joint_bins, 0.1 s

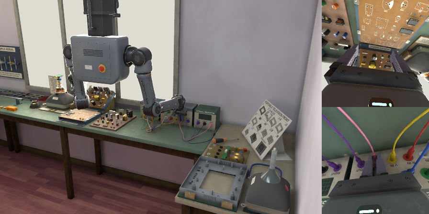R joints 2 7 14 87 -27 -66 15, 514 -353 55, 39 -1 -92, 2 100 0, 13. L joints -5 -10 33 124 53 -100 -87, 337 440 184, 39 -1 -92, 2 100 0, 94. Torso joints 529. Base. Camera -1501 -1005 887, 87 36 -33, 38 -92 0

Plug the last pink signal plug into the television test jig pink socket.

128 128 129 128 127 129 128 75 128 128 128 128 128 128 128 255 128 128 128 128
